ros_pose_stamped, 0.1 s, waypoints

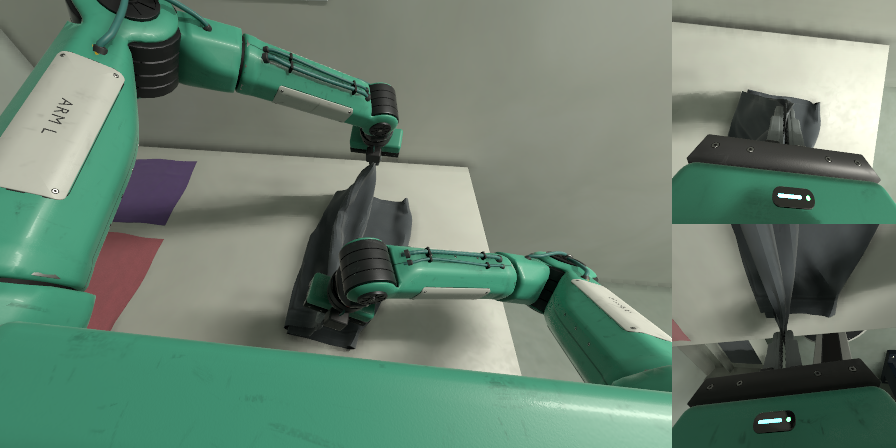R 289 47 935, -6 31 -95, -12 -95 -30, 5. L 686 -38 995, 39 -7 -92, -11 -99 2, 4. Base. Head 6 54. Camera 128 7 1484, 58 6 -82, 10 -100 0
right_pose: {position: {x: 0.2895, y: 0.0466, z: 0.9352}, orientation: {x: -0.985, y: 0.054, z: 0.038, w: 0.157}}
right_gripper: {position: 0.0054}
left_pose: {position: {x: 0.6859, y: -0.0377, z: 0.9948}, orientation: {x: 0.978, y: -0.052, z: 0.201, w: 0.023}}
left_gripper: {position: 0.0040}
base: {forward: 0.0000, left: 0.0000, turn_left: 0.000}
head: {pan: 0.100, tilt: 0.950}

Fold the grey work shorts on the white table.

right_pose: {position: {x: 0.2875, y: 0.0287, z: 0.9198}, orientation: {x: -0.984, y: 0.059, z: 0.033, w: 0.162}}
right_gripper: {position: 0.0000}
left_pose: {position: {x: 0.6815, y: -0.0672, z: 0.9625}, orientation: {x: 0.978, y: -0.051, z: 0.199, w: 0.024}}
left_gripper: {position: 0.0053}
base: {forward: 0.0004, left: -0.0001, turn_left: 0.000}
head: {pan: 0.099, tilt: 0.949}
